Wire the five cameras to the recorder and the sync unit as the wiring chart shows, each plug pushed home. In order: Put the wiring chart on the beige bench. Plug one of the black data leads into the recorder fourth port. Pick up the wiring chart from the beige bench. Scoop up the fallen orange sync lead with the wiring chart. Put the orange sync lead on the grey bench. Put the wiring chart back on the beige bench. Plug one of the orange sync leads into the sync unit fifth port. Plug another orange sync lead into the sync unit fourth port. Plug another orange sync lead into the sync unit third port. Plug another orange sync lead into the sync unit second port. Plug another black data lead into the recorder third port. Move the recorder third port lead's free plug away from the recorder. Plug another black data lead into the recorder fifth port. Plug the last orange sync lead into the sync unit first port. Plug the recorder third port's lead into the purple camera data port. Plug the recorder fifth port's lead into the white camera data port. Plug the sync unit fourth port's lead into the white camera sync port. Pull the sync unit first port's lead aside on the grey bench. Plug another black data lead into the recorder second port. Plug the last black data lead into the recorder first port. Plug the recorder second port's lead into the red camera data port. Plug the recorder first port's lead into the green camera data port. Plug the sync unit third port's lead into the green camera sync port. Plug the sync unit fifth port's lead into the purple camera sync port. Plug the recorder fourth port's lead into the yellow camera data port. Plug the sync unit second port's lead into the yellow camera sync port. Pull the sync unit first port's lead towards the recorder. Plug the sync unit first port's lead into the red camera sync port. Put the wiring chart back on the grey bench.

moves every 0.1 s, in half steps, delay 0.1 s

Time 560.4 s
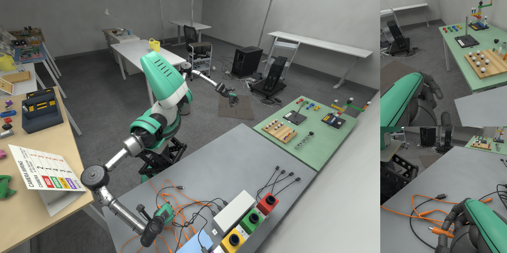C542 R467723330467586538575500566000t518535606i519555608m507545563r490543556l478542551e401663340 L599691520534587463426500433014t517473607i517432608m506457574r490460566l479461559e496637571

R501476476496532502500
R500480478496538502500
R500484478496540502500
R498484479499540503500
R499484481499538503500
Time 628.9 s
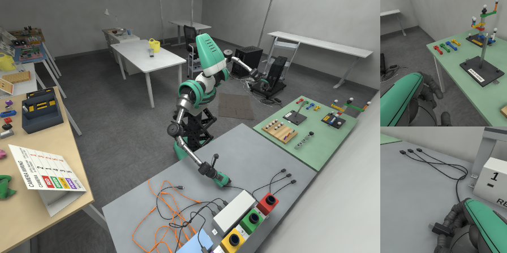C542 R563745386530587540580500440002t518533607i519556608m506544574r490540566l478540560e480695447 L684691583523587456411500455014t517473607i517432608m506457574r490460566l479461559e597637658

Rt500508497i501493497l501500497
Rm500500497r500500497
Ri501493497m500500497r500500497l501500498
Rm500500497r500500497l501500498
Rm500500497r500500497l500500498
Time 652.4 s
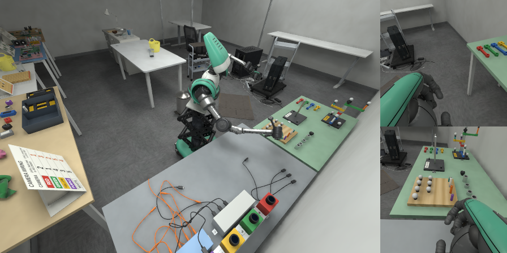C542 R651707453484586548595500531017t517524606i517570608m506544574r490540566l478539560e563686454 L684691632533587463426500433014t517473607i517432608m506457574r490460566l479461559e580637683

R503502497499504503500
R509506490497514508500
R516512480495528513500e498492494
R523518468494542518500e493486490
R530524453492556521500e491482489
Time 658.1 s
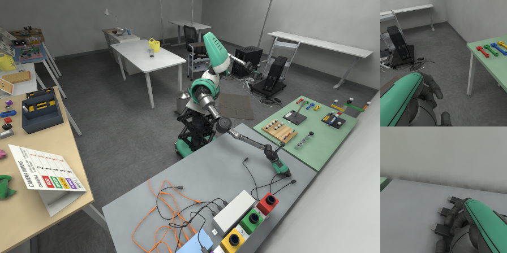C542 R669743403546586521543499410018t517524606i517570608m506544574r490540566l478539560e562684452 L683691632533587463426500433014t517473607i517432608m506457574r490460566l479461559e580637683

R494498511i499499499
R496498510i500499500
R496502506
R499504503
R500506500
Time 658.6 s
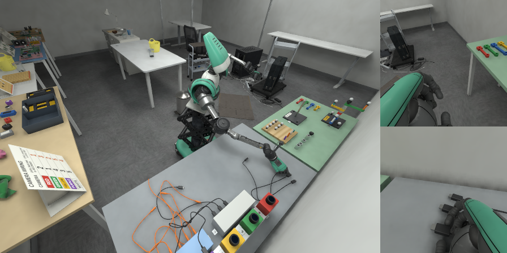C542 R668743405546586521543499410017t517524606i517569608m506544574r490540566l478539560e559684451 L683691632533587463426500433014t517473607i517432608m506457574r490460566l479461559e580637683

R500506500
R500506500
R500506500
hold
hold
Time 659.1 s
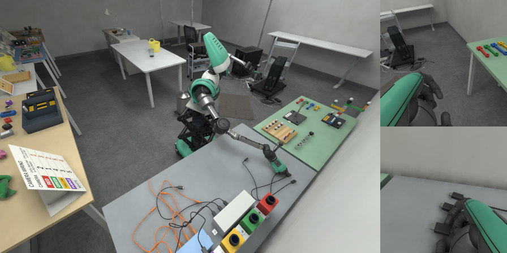C542 R668745405546586521543499410017t517524606i517569608m506544574r490540566l478539560e559685451 L683691632533587463426500433014t517473607i517432608m506457574r490460566l479461559e580637683

Rt500503500i500497500
Rt500505500i500495500
R500502500
R500504500i501495500
Rt500502500i501495500
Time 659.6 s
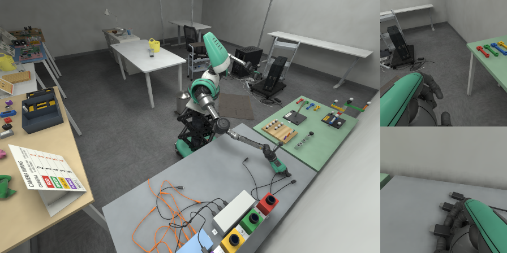C542 R668745405546586521543499410011t518528606i517565608m506544574r490540566l478539560e559685451 L683691632533587463426500433014t517473607i517432608m506457574r490460566l479461559e580637683

Ri501495500
Rt500502500i500495500
Rt500499500i500499499
Rt500503499i500496498m500500499r500500499l500500499
Rt500506498i501494497m500500497r500500497l501500497
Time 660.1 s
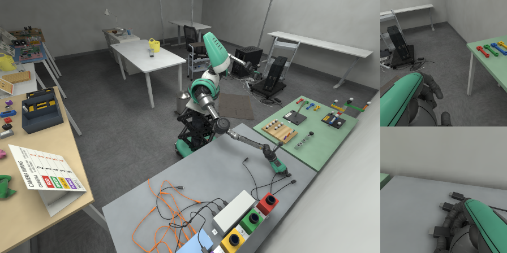C542 R668745405546586521543499410008t518529606i518561608m506544574r490540566l478539560e559685451 L683691632533587463426500433014t517473607i517432608m506457574r490460566l479461559e580637683

R500504500t500508498i501492497
Rm500500497r500500497
Rm500500497r500500497l501500498
Rm500500497l500500498
Rm500500497r500500497l500500498
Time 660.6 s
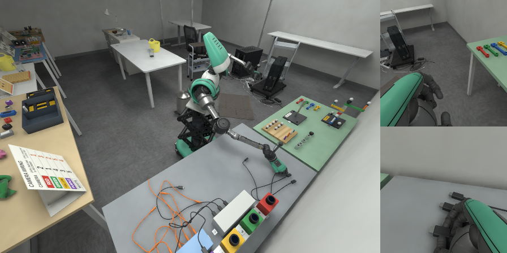C542 R668745405546586521543499410006t518531607i518560608m506544570r491540562l479539556e559685451 L683691632534587463426500433014t517473607i517432608m506457574r490460566l479461559e580637683

Rt500507497m500500497r500500497l500500498
hold
Rm500500497r500501497l500501498
hold
R500500500
Rt500509495i502489495m500501498r499501499l500501499
R500496500t500510495l500501499
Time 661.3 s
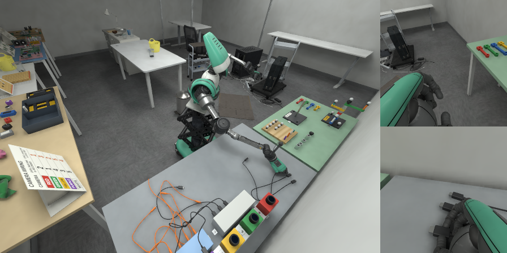C542 R668745405546586521543499410006t519531607i518560608m506544564r491541557l479540552e559685451 L683691632533587463426500433014t517473607i517432608m506457574r490460566l479461559e580637683

R500492500t500509496i502490496r499501499
R500484500t500507496i502491495r500501499l500501499
R496470500502506499500t499504498i501494497
R487458499502514499500r500502499
R472450495500524500500
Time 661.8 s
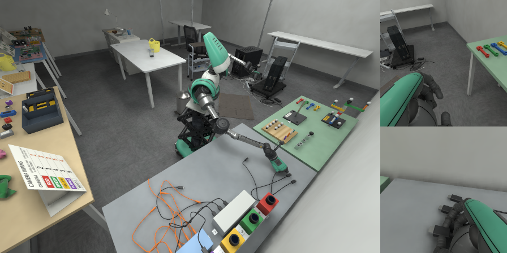C542 R667741405546586520541500409006t519531607i518560609m506545563r490542556l478542551e558684450 L684691632533587463426500433014t517473607i517432608m506457574r490460566l479461559e580637683

R453452492500532500500
R434458489501538502500t500506497i502492496
R418464485501540502500t500507496i502491495
R404472480500540500500t500508496i502490495
R392478476500540500500t500509495e421474477
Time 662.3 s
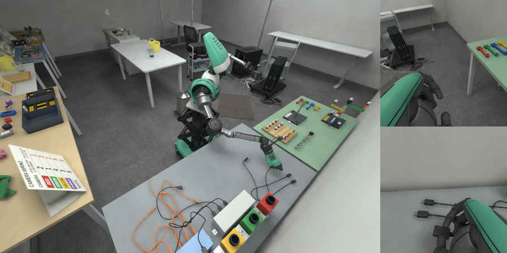C542 R653730402550586506512500401006t518531607i519560608m506545563r490543556l478542551e544681444 L684691632533587463426500433014t517473607i517432608m506457574r490460566l479461559e580637683

R387486474501538502500t500510495i502489494e420468482
R386490472501536502500
R386496472503534501500
R385500470503532501500
R385502470501532502500
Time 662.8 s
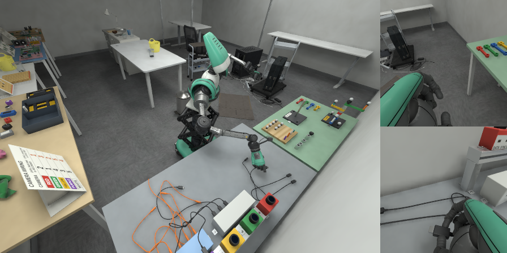C542 R625727395550586490480500402006t519532607i519560609m506545563r490543556l478542551e525674440 L683691632533587463426500433014t517473607i517432608m506457574r490460566l479461559e580637683

R386504468501532502500
R388506467501532502500
R387508465503532501500
R389508464501532502500
R390510460501532502500
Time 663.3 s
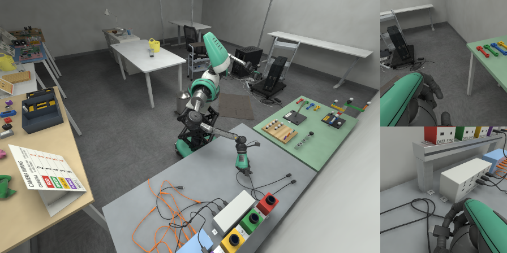C542 R597728386545586477454500411006t519532607i519560609m506545563r490543556l478542551e509664440 L683691632533587463426500433014t517473607i517432608m506457574r490460566l479461559e580637683

R393512458500534500500
R394512454500536500500t500507497i500491495
R399514452501538502500t500504498i500494497
R405514449501538502500
R417516448501540502500
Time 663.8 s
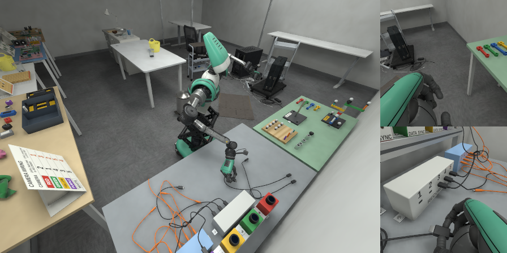C542 R571731375536586465430500429006t519531607i518560609m506545563r490543556l478542551e501655443 L683691632534587463426500433014t517473607i517432608m506457574r490460566l479461559e580637683

R431516445500540500500
R452514444500530500500i501493496
R470512445i501494497
R485508461499504503500i501493496
hold
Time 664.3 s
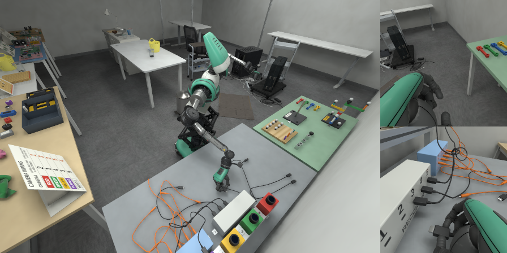C542 R557735361527587458415501447006t519531607i518560608m506545563r490543556l478542551e504659442 L683691632533587463426500433014t517473607i517432608m506457574r490460566l479461559e580637683

Rt500506497i502492496
Rt500504498i501494497
hold
R503498497t500505497i501493496
R514496481t500506497i502492496
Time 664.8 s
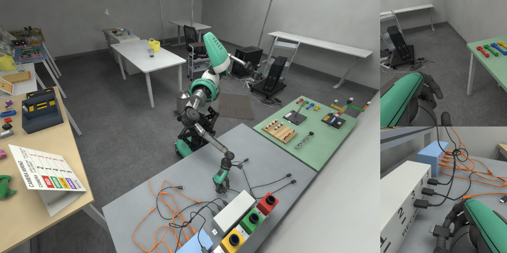C542 R556735360526587457415500447006t519531607i518560608m506545563r490543556l478542551e504660442 L683691632533587463426500433014t517473607i517432608m506457574r490460566l479461559e580637683

R525492468499502498500t500507497
R530490463
R527492467
R521494474500500500500
R516498480i501491495
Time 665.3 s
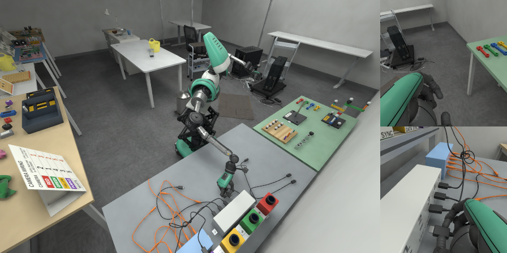C542 R562734352526586457415500448006t519531607i519560608m506545563r490543556l478542551e510666440 L684691632533587463426500433014t517473607i517432608m506457574r490460566l479461559e580637683

hold
hold
hold
R500498500
R501498497
hold
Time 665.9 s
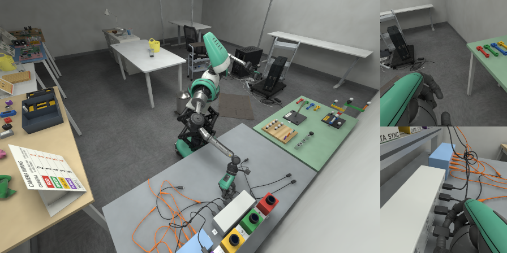C542 R564733350526586457415500448006t519531607i518560608m506545563r490543556l478542551e513668440 L683691632533587463426500433014t517473607i517432608m506457574r490460566l479461559e580637683

R503498497
R503498497
R504498494
hold
R504500494t500507496
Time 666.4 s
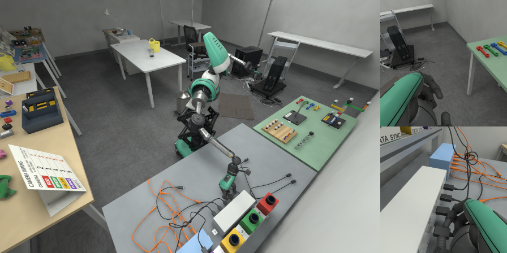C542 R564733349526587457415500448006t518531607i518560608m506545563r490543556l478542551e514669440 L683691632534587463426500433014t517473607i517432608m506457574r490460566l479461559e580637683

Rt501509496i502489494
Rt501511495i502488493
Rt502512494i503486492
Rt502514493i503485491
Rt503515492i503484490
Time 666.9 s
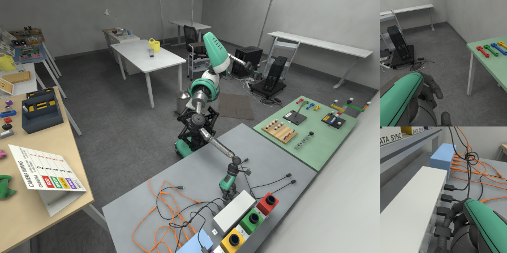C542 R564733349526586457415500448005t517532607i521560608m506545563r490543556l478542551e515669440 L683691632534587463426500433014t517473607i517432608m506457574r490460566l479461559e580637683

R504500498t502516492
R499500503t502515492i500485491
R496500506t501513493i503487493
R492500508t501512493
R494500507t500508496i500491496
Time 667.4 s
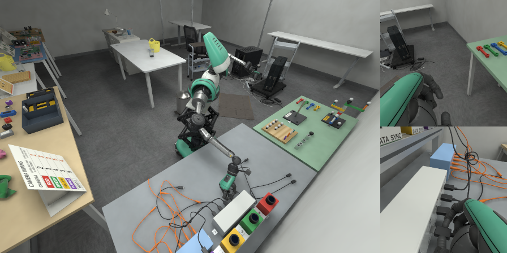C542 R564733350526586457415500448005t518532607i520560609m506545563r490543556l478542551e514669440 L683691632533587463426500433014t517473607i517432608m506457574r490460566l479461559e580637683

hold
hold
hold
hold
R502498499497500499500
R504496500495500498500
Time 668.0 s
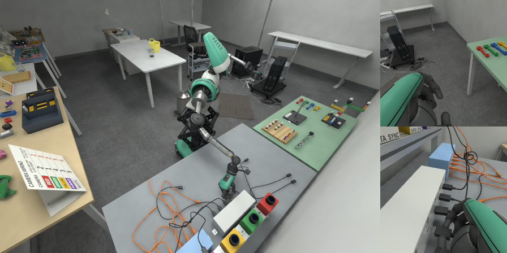C542 R564733350526586457415500448006t518532607i518560609m506545563r490543556l478542551e513668440 L683691632533587463426500433014t517473607i517432608m506457574r490460566l479461559e580637683

R504496500494500496500
R504498498494500496500
R502498499
hold
hold
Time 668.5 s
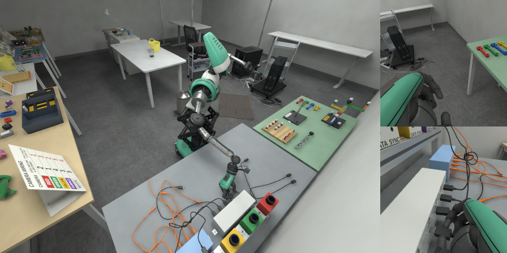C542 R564733350528584454415500448006t517532607i518560609m506545563r490543556l478542551e513668440 L683691632533587463426500433014t517473607i517432608m506457574r490460566l479461559e580637683

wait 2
R502498499497500499500
R503498497
R505500496
R505500496
R505500496
R504498494t501510495i502489494
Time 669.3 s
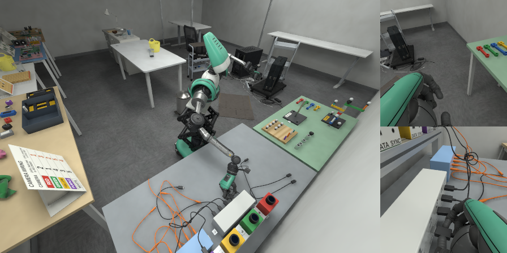C542 R565732349529583453414500448006t517532607i518560609m506545563r490543556l478542551e513668440 L683691632533587463426500433014t517473607i517432608m506457574r490460566l479461559e580637683

R506500493t502511494i503487493
Rt502513494i503486492
Rt503514493i503484491
Rt503515492i502483490
Rt503516492i502482489
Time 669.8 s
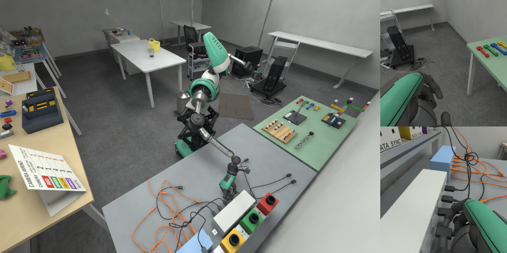C542 R565732349529583452414500448005t516532606i519560609m506545563r490543556l478542551e514669440 L683690632534587463426500433014t517473607i517432608m506457574r490460566l479461559e580637683

hold
R504500498
R503500501
R500500504
R498502505
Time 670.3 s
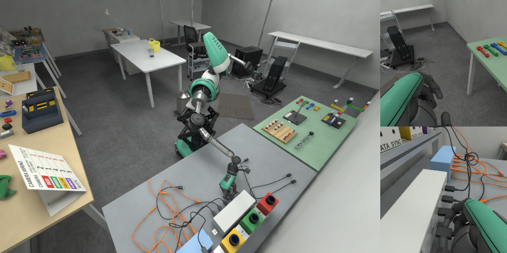C542 R565732349529583452414500448005t516532607i519560609m506545563r490543556l478542551e513668440 L683690632534587463426500433014t517473607i517432608m506457574r490460566l479461559e580637683

R496502506t503515492i502483490
Rt502510495i501488493
Rt502508496i500490494
hold
Ri502490495
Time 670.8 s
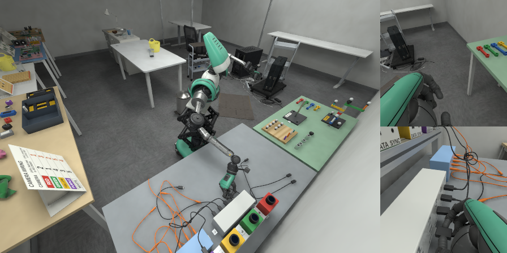C542 R565732350529583453415500448005t516532607i518560609m506545563r490543556l478542551e512668440 L683691632534587463426500433014t517473607i517432608m506457574r490460566l479461559e580637683

hold
R499500498499500498500
R498502496497500497500
hold
R498504496497500499500
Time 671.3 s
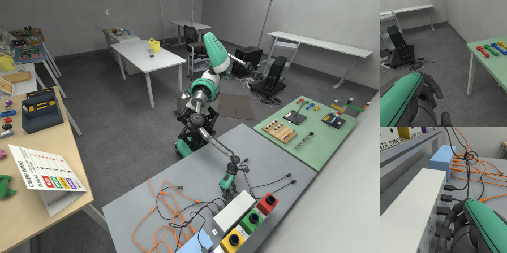C542 R565733350530583452415500448006t517532607i518560609m506545563r490543556l478542551e512668440 L683691632533587463426500433014t517473607i517432608m506457574r490460566l479461559e580637683

R499502498497500499500
hold
hold
hold
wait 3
R503500497
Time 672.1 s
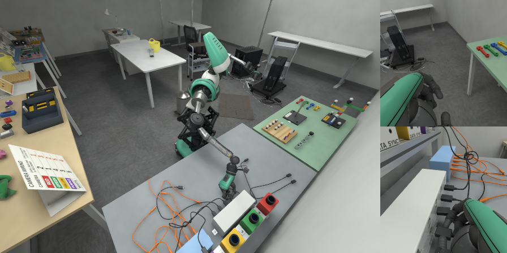C542 R565733349530582451415500448006t517532607i518560609m506545563r490543556l478542551e512668440 L683691632533587463426500433014t517473607i517432608m506457574r490460566l479461559e580637683

hold
R505500496
R505498496
R504498494
Rt501510495i502488494
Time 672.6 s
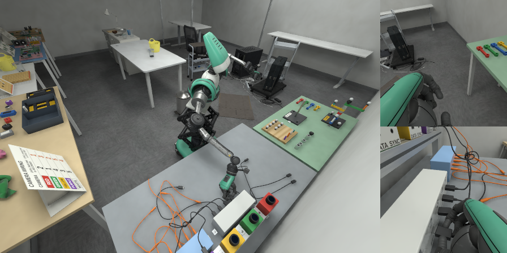C542 R565733349530582451415500448006t517532607i518560609m506545563r490543556l478542551e513669440 L683691632534587463426500433014t517473607i517432608m506457574r490460566l479461559e580637683

Rt502511495i503487493
R503500497t503513494i503486492
Rt503514493i503484491
Rt503516492i502483490
Rt504521487i503478485
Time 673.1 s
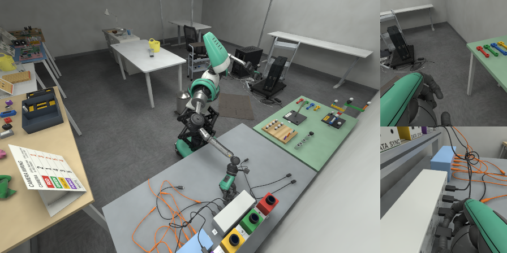C542 R565733348530582451414500448005t516532607i520560609m506545563r490543556l478542551e513669440 L683690632534587463426500433014t517473607i517432608m506457574r490460566l479461559e580637683

R506502498t504523487i503477484
R505504496t504523486
R506504493i505477483
R509502492
R513502490e514502498
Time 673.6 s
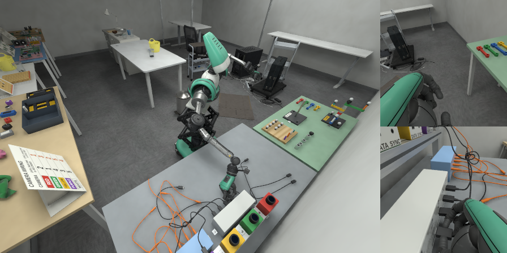C542 R565733348530582450414500448005t515532607i518560609m506545563r490543556l478542551e514669440 L683690632534587463426500433014t517473607i517432608m506457574r490460566l479461559e580637683

R513502490
R512500488
R514500487
R516500487
R515502489
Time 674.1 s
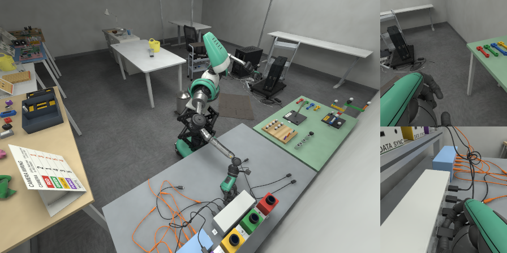C542 R566733346530582450414500448005t513533607i518560609m506545563r490543556l478542551e516670440 L683690632534587463426500433014t517473607i517432608m506457574r490460566l479461559e580637683

hold
R513502490
hold
R513504490
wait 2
R512504493498498505500t507521488i505478485r500500501
R512504493493500509500t506512494i503487491m500499504r500499502l500500502
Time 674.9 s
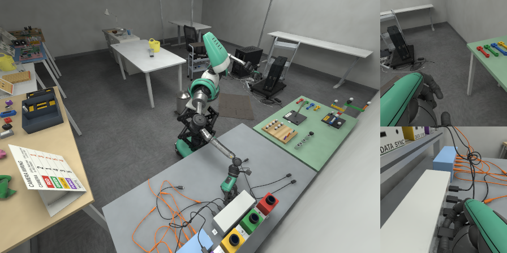C542 R567733346529582450414500449005t513533606i518561609m506545563r490543556l478542551e517670440 L683690632534587463426500433014t517473607i517432608m506457574r490460566l479461559e580637683

R509504496491500515500t505500499i501500497m500498508r500499505l501497505
R506502499490500513500t504494501i499505498m500499507r500498505l501497507
R503498503493500509500t504493502i499506499m500500506r500499504l501498507
R500494506t502494501i499505499m500500503l500499505
R493480509t500498500m500500504r500500502l500500504
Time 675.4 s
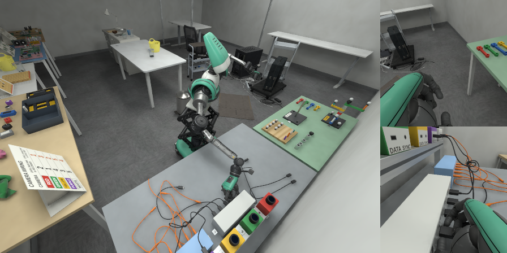C542 R567733346521581445415488449012t517528607i517566608m506543571r490541562l479539558e519672440 L684691632534587463426500433014t517473607i517432608m506457574r490460566l479461559e580637683

R488466514i500500499m500500503r500500502
R481448521t499501500i500499501r500500502l501500500
R478436529502500499500i500499501r500500502
R468422537505500496500
R461412547506500493500r500499501
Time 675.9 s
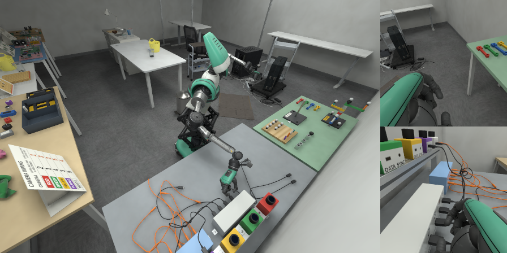C542 R563722351522581445415488449013t517527607i517567608m506543575r490541565l479539560e511665440 L683691632533587463426500433014t517473607i517432608m506457574r490460566l479461559e580637683

R454410554507498491500r500499501
R450418561507498491500
R450436561507498491500
R456458556507500491500e439448541
R472480536506500493500
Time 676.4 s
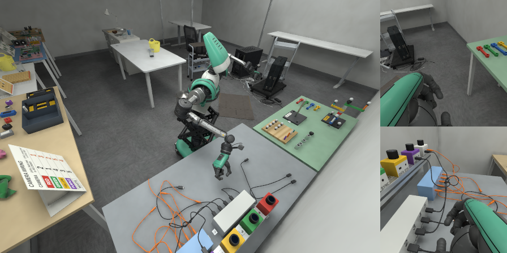C542 R552703365529581449415497448013t517527607i517567608m506543575r490540566l479539560e493646447 L683691632534587463426500433014t517473607i517432608m506457574r490460566l479461559e580637683

hold
R498500501
hold
hold
hold
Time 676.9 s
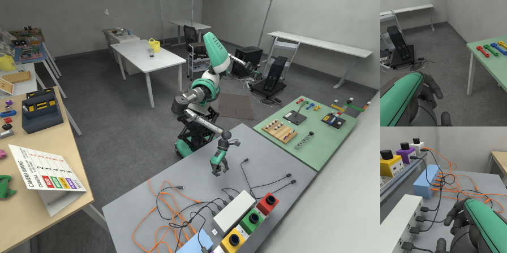C542 R550701368530581451415500448013t517527607i517567608m506543575r490540566l479539560e488643451 L684691632533587463426500433014t517473607i517432608m506457574r490460566l479461559e580637683

B500500501
B503503510
B507509527
R503500503 B512516546
B514520558
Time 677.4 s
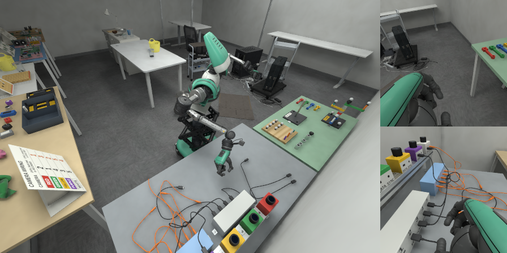C542 R561702370533581452417501444013t517527607i517567608m506543575r490540566l479539560e494642450 L682690639536587465429501430014t517473607i517432608m506457574r490460566l479461559e578637685

B516522564
B515521562
B513517552
B508511536
hold
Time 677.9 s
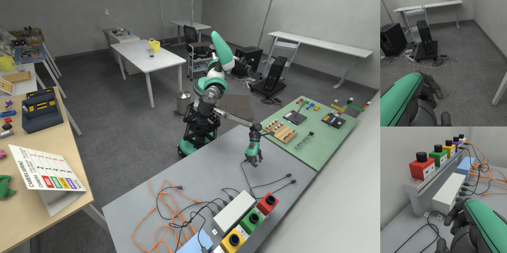C542 R610701387541581459430500429013t517527607i517567608m506543575r490540566l479539560e528643451 L676691674541587472444500417014t517473607i517432608m506457574r490460566l479461559e564636698

hold
hold
hold
hold
hold
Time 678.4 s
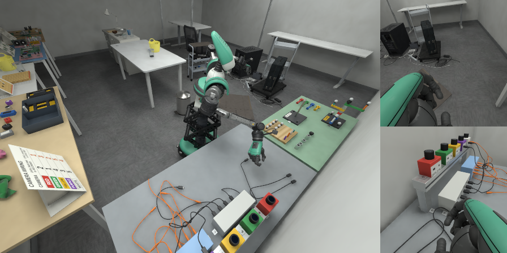C542 R613701388542581460431500428013t517527607i517567608m506543575r490540566l479539560e533643451 L674690677542587473445500416014t517473607i517432608m506457574r490460566l479461559e561636699

hold
hold
R530504500500484502500t500497500i500502500
R565510501502466502500
R591520501503450504500
